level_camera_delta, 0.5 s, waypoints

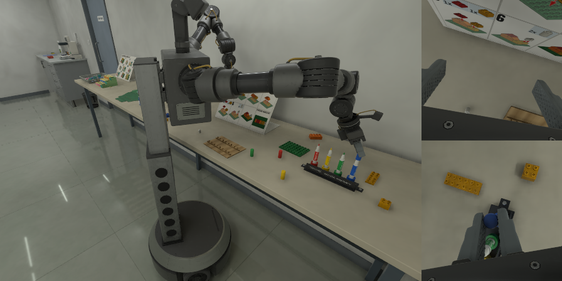R 557 444 694, 48 87 -14, -29 0 -96, 16. L 101 408 1371, -1 100 0, 74 1 -67, 110. Base. Camera 606, -1 48 88, 100 2 0

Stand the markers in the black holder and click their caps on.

R500533500500500500484 L500500500 B500500500
